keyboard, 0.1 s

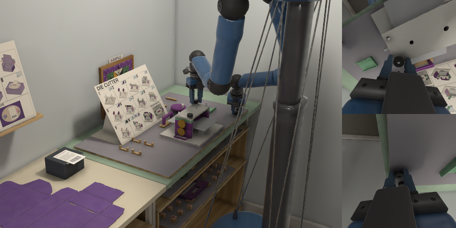R 367 970 2300, 11 91 40, -96 0 28, 25. L 136 855 2169, 0 100 0, -91 0 -42, 34. Base. Camera 1001, 0 39 92, 100 -1 0

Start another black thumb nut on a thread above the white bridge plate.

R> a1 r15 s1 e2 j1 x25 L> r14
